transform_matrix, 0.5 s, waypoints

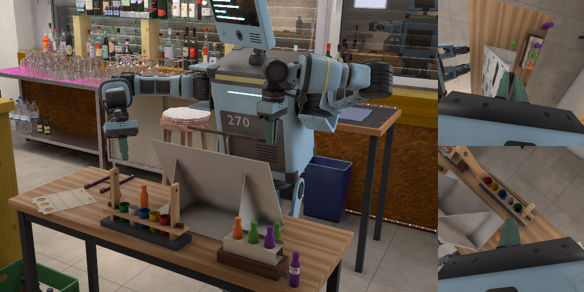R 498 -281 235, 30 40 -87, 81 -59 0, 0. L 429 233 363, 0 0 -100, 100 -1 0, 10. Base. Camera 1719 796 791, -82 -48 -31, -50 86 1
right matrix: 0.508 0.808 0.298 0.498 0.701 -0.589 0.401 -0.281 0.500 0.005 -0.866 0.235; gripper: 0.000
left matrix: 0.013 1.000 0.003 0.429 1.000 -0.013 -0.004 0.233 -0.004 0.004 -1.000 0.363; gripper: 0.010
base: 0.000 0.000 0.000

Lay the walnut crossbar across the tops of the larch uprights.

right matrix: 0.509 0.808 0.298 0.498 0.701 -0.589 0.401 -0.281 0.500 0.004 -0.866 0.235
left matrix: 0.020 1.000 0.010 0.519 1.000 -0.020 -0.006 0.288 -0.006 0.010 -1.000 0.286; gripper: 0.000
